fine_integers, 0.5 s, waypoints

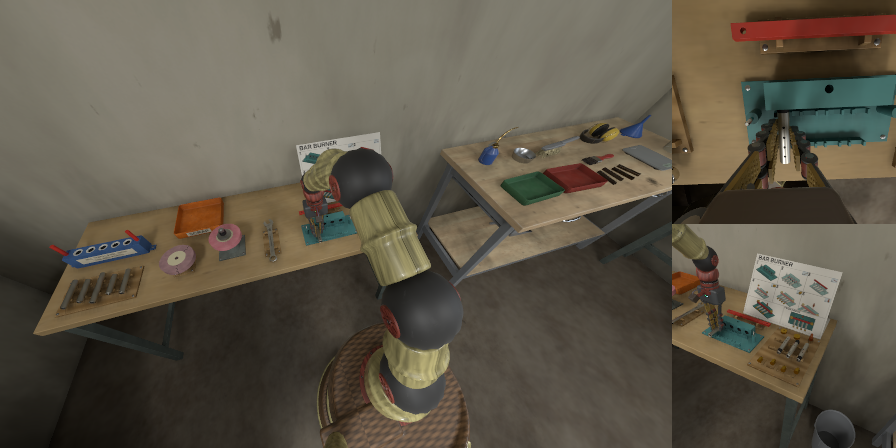R 641 20 39, -1 0 -100, -8 -100 0, 18. Camera 50 164 841, 58 -23 -78, -36 -93 0
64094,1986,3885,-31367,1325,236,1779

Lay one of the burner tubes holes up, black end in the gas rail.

64664,2018,3883,-31410,1324,151,1207
